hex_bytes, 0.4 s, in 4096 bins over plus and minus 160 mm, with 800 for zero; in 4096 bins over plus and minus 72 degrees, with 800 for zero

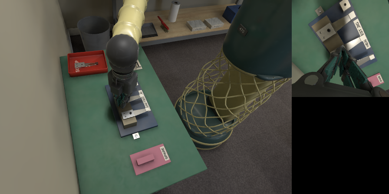R -28 531 354, 0 100 0, 89 0 -45, 7. Camera 605, 9 81 57, 99 -11 0

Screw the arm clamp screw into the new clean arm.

80F7A280C8047FAAB1F16
